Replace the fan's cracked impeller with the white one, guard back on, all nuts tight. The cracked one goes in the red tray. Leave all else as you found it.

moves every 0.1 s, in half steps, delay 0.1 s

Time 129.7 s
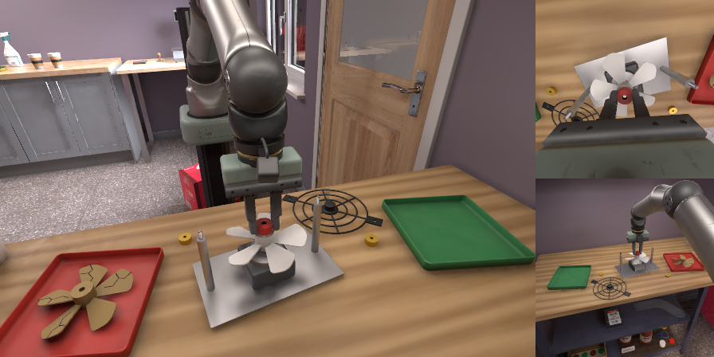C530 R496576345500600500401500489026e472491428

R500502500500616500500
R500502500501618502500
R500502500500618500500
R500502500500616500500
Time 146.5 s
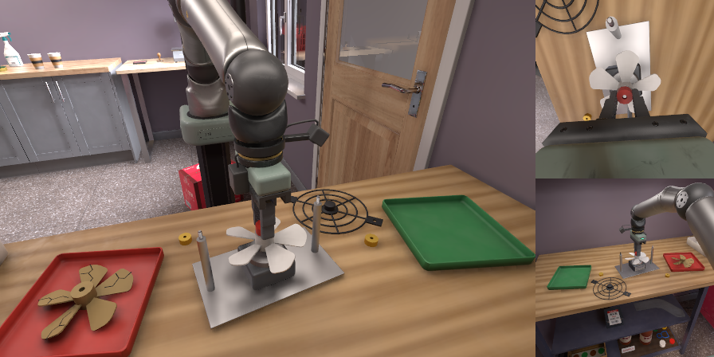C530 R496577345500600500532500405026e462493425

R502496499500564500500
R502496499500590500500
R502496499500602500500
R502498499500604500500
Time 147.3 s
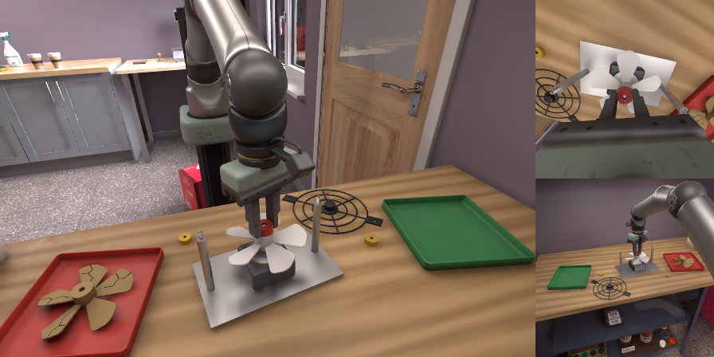C530 R496577345500600500415500448026e469491427

R501496497500538500500
R501496497500536500500
R501496497500534500500
R501496497500540500500
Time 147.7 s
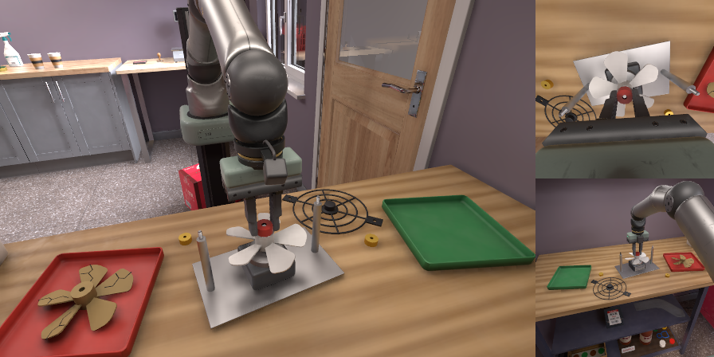C530 R496577345500600500404500472026e470491428

R501496497500564500500
R501496497500586500500
R501496497500580500500
R501496497500560500500
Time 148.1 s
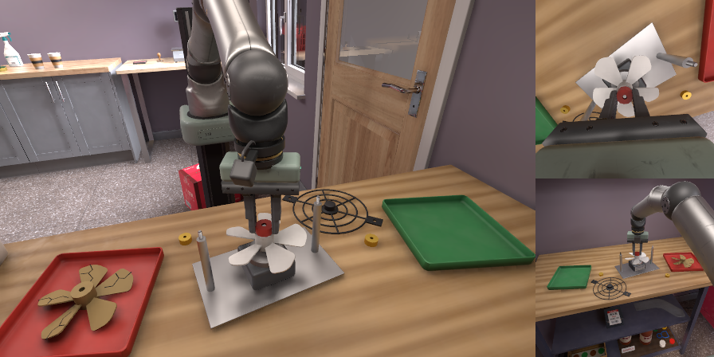C530 R496577345500600500402500519026e473491428

R499496498498538501500
R498496497498524501500
R498496497500518500500
R499496498500516500500
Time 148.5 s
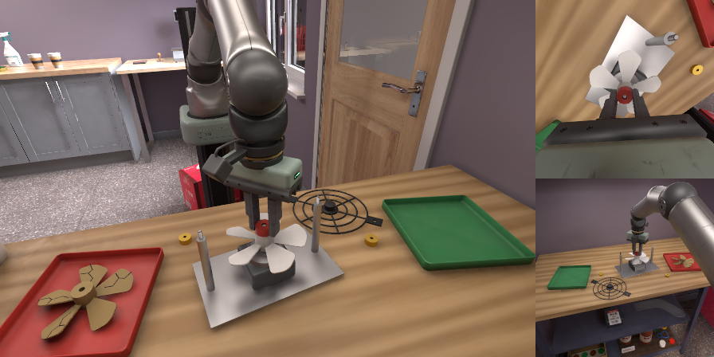C530 R496577345500600500414500550026e475492429

R499496498498516501500
R499496498498520501500
R499496498500532500500
R499496498500542500500
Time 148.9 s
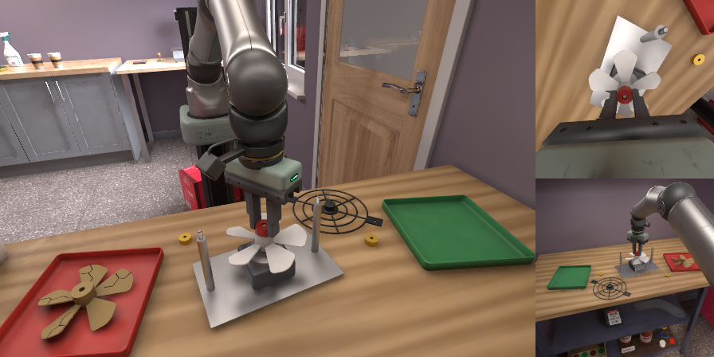C530 R496577345500600500421500562026e476492429

R499496498498534501500
R499496498498522501500
R499496498500518500500
R499496498500518500500
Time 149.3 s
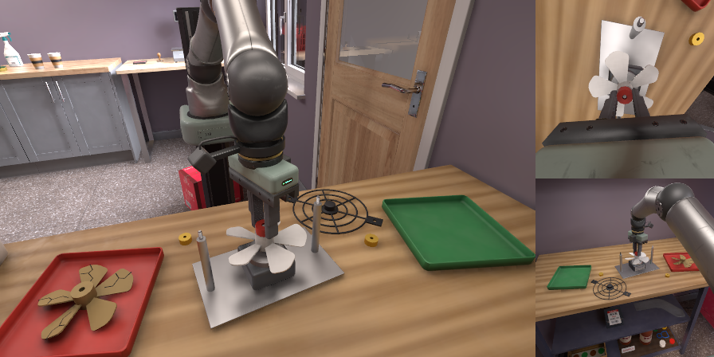C530 R496577345500600500439500579026e477492430

R499496498498518501500
R499496498498518501500
R500500500500498500500
hold
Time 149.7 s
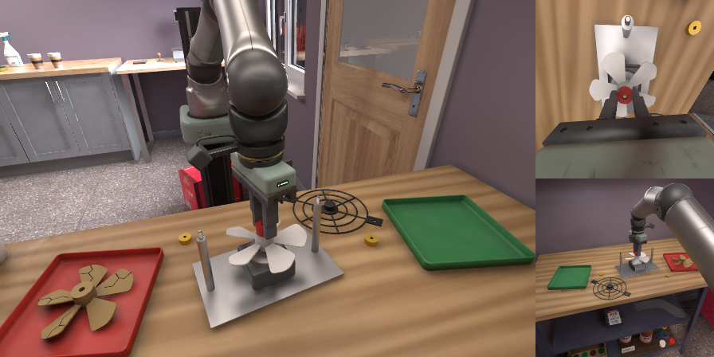C530 R496577345500600500450500587026e478492430

R500500500500494500500
hold
hold
R500500500500508500500
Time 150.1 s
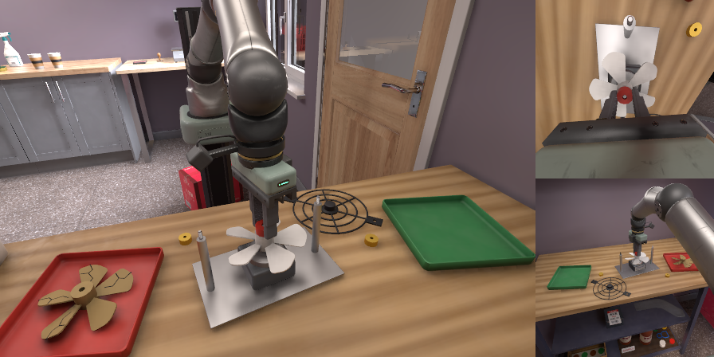C530 R496577345501600500447500585026e477492430

R500500500500516500500
R500500500501520502500
R500500500501522502500
hold
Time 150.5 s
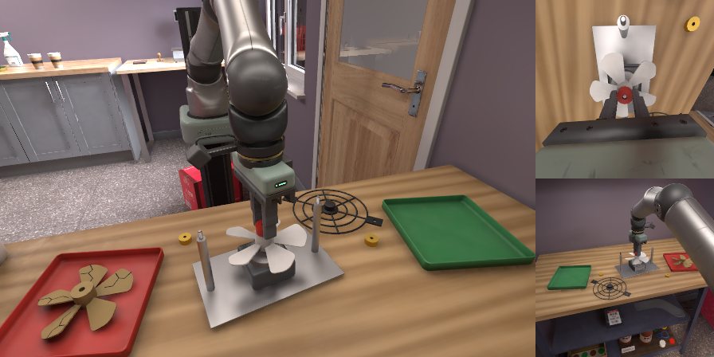C530 R496577345500600500454500589026e478492430

R500500500500506500500
hold
hold
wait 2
R500502500
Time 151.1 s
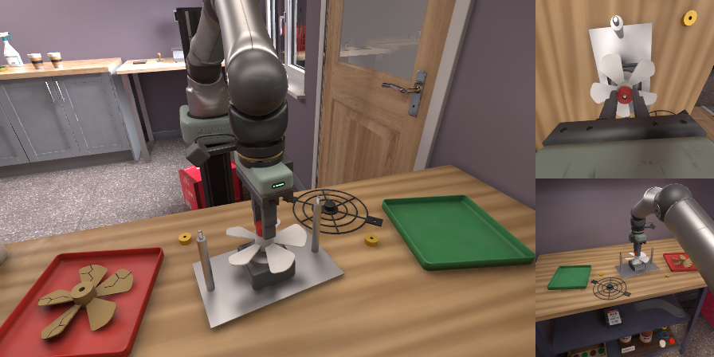C530 R496577345500600500459500591026e478493430

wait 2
R500502500500512500500
R500502500500520500500
R500502500500524500500
R500502500500524500500
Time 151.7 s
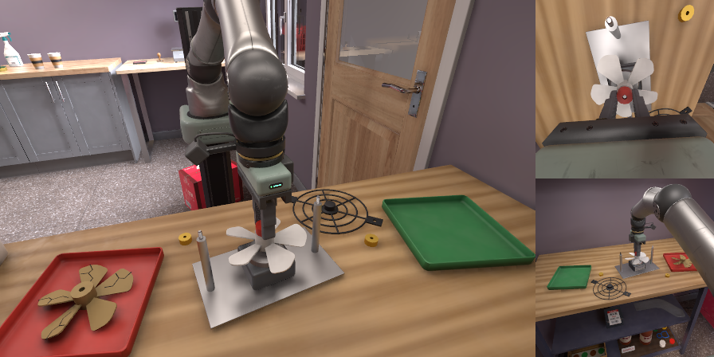C530 R496577345500600500467500594026e479493430

hold
hold
R500502500500506500517
hold
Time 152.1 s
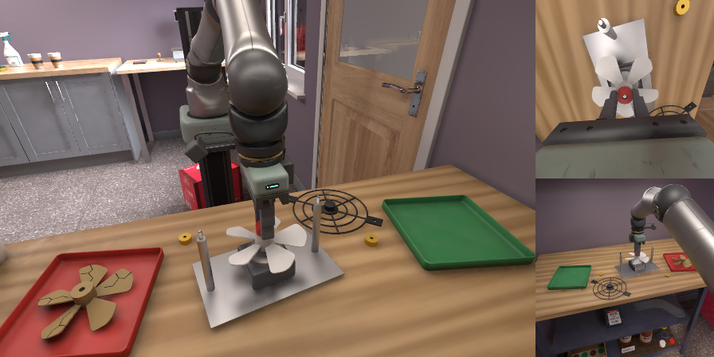C530 R496577345500600500473500596026e479493430

hold
hold
R500496500
R500482500
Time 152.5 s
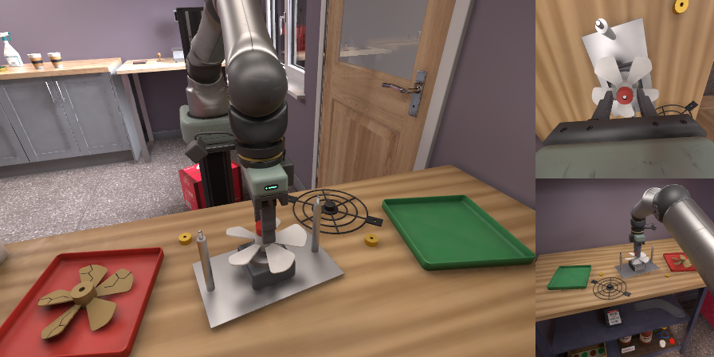C530 R496577345500600500475500597043e479493430

R501462502500498500500
R509442511500490500500
R519432523500480500500
R537444545500474500500
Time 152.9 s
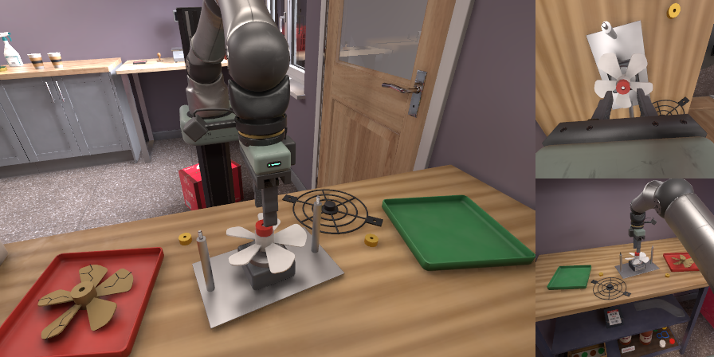C530 R497567347500600500470500595043e479489432

R552468562501470502497
R556490569501468502500
R556504569500466500500
R554512565500466500500
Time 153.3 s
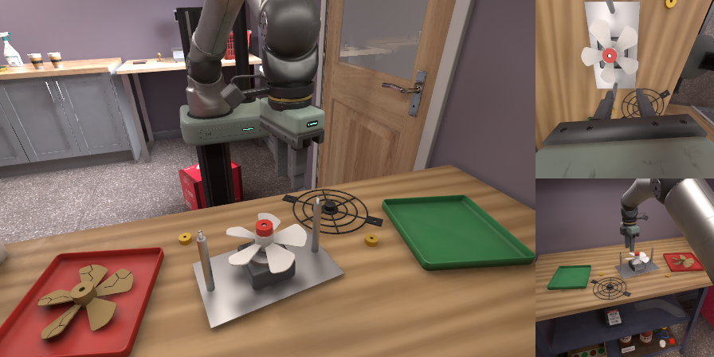C530 R510562362500600500446500584040e483476444

R554514565500468500500
R554516565500466500500
R553520566500466500500
R554532565500468500500
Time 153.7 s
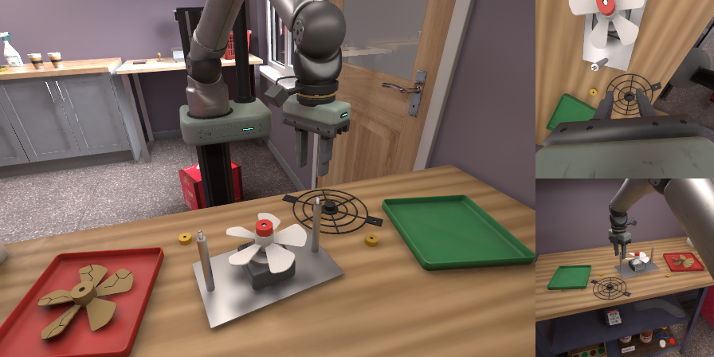C530 R520565375500600500428500569040e486472450

R552544562500468500500
R544556553502470499500
R531564539500476500500
R519562523500486500500
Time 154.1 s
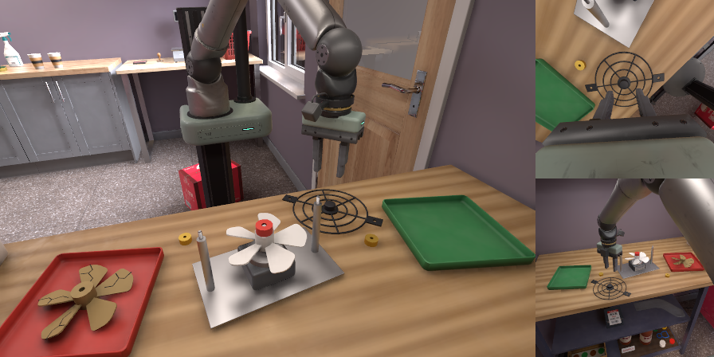C530 R531578388500600500413500549040e491471454

R510552513500492500500
R505536504
R501522502
R500510500
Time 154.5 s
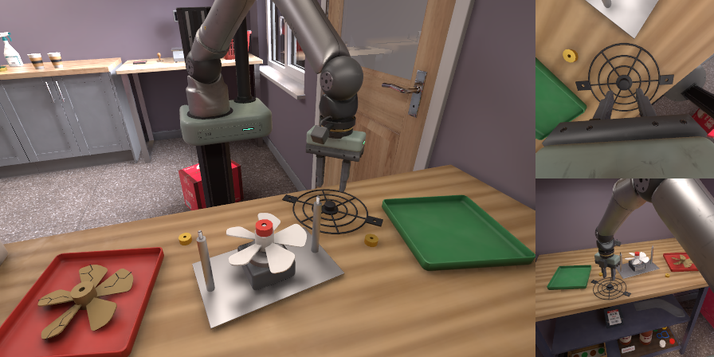C530 R532586390500600500411500546040e493474453

hold
hold
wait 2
R500518500500502500500
R502536499
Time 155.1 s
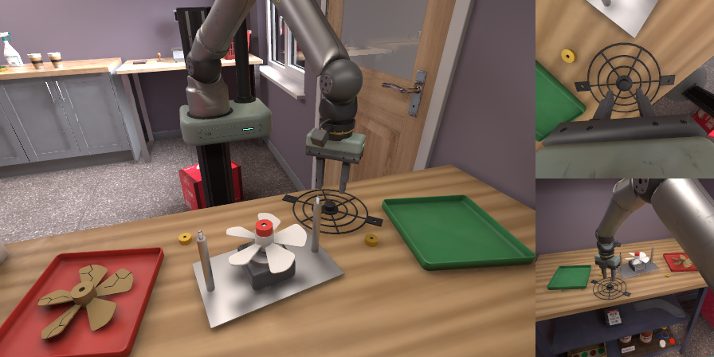C530 R532587390500600500411500546040e493475452

R502548499
R500548500
R500538500
R500522500
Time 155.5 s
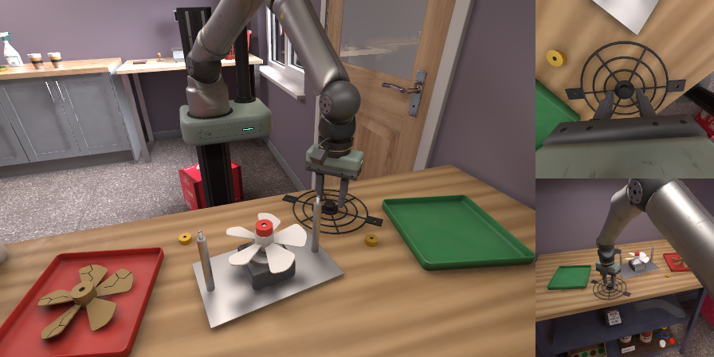C530 R533597390500600500412500547040e496480450

R500510500
hold
hold
R500500500502500499460
